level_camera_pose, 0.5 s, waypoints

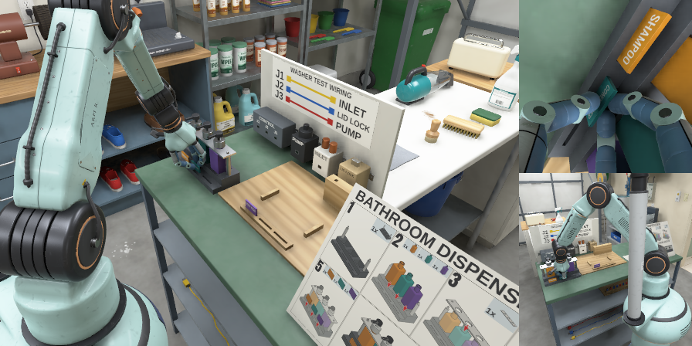R -188 637 933, 30 93 19, 75 -36 56, 9, tips 0 -15 147, 10 6 146, -9 6 146. Base. Camera 679, 0 59 81, 100 -1 0
R453659483530593519575464556009t500500500i500500500m500500500 B500500500

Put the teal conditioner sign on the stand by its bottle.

R453657483530593519574464556023t500497500i508504501m492504501
